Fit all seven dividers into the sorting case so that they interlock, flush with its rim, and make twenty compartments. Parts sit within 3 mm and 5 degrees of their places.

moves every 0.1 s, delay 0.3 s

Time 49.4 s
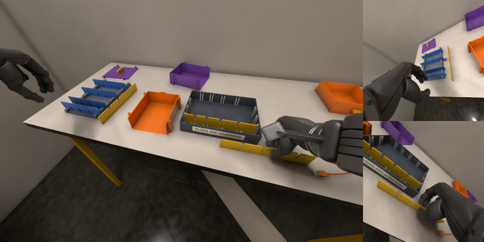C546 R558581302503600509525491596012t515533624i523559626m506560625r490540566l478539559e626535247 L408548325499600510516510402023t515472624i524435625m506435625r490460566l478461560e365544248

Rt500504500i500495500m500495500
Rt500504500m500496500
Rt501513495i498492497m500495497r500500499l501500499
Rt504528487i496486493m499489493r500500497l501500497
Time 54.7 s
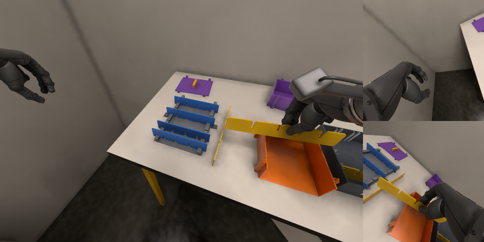C546 R559561302503600509525491596000t515541623i523552626m507552625r490540561l479538555e626527244 L409549324499600510516510402023t515472624i524435625m506435625r490460566l478461560e366544248

hold
hold
hold
hold
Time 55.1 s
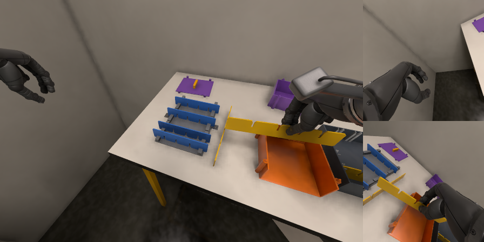C546 R558561303502600509525490596000t515541623i523552626m507552625r490540561l479538555e624527246 L408548325498599510516510402023t515472624i524435625m506435625r490460566l478461560e365544248

hold
B501495500
B504483500
B507470500
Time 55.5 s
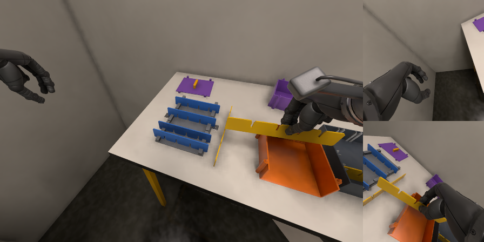C546 R558561303503600509525491596000t515541623i523552626m507552625r490540561l479538555e624527245 L408549325499600510516510402023t515472624i524435625m506435625r490460566l478461560e365544248

B508465500
B507471500
B503485501
hold
